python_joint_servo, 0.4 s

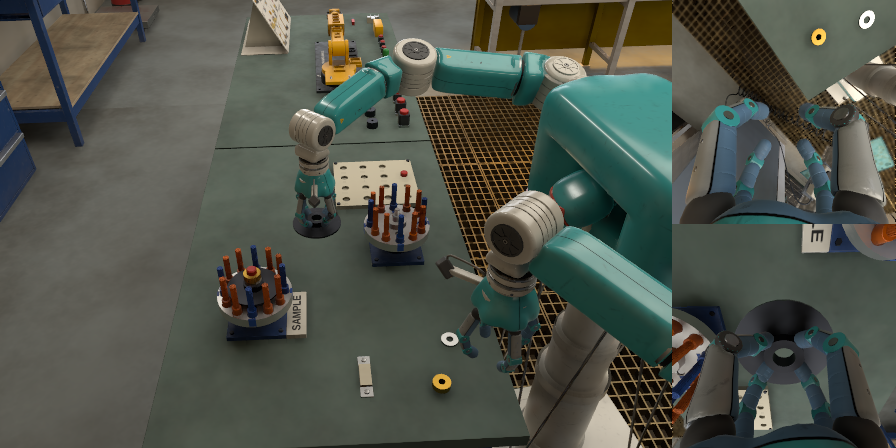R joints 94 39 -90 60 -75 80 -88, 594 -205 137, 0 0 -100, 58 -82 0, 33, tips 0 -23 122, 23 0 122, 0 24 122, -24 0 122. L joints 81 74 -55 111 -76 102 -33, 421 296 259, 1 0 -100, 0 -100 0, 45, tips 0 29 123, 29 0 123, 0 -29 123, -29 0 123. Torso joints 416. Base. Camera 722 765 890, -14 -77 -62, -98 19 -2
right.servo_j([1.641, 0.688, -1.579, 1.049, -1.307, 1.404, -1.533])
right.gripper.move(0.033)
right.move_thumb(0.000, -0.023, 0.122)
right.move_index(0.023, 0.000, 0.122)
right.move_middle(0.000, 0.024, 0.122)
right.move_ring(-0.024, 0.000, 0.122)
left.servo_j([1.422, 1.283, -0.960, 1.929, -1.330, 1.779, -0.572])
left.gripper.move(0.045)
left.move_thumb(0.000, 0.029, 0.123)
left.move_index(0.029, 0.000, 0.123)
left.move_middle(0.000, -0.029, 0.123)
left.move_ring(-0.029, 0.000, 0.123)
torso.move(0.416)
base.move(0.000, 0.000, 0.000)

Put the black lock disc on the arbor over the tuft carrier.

right.servo_j([1.719, 0.943, -1.570, 1.551, -1.294, 1.404, -1.282])
right.gripper.move(0.019)
right.move_thumb(0.000, 0.002, 0.108)
right.move_index(-0.012, 0.000, 0.100)
right.move_middle(0.000, -0.011, 0.099)
right.move_ring(0.011, 0.000, 0.100)
left.servo_j([1.424, 1.284, -0.959, 1.927, -1.328, 1.781, -0.572])
left.move_thumb(0.000, 0.030, 0.124)
left.move_index(0.029, 0.000, 0.124)
left.move_middle(0.000, -0.029, 0.124)
left.move_ring(-0.029, 0.000, 0.124)
torso.move(0.415)
